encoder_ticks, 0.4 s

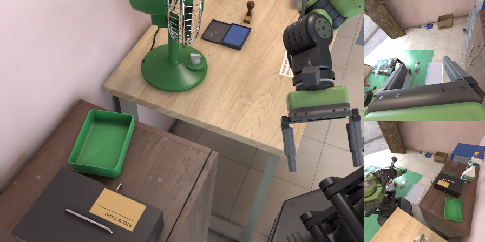R joints 57 33 21 111 -66 42 129, 374 0 259, 22 84 -50, 90 -37 -22, 94. Torso joints 175. Camera 716 239 806, -21 -58 -79, -94 34 0
2693,2424,2289,3314,1292,2527,3511,94,175

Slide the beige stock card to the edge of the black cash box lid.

2676,2429,2287,3288,1314,2517,3510,54,175
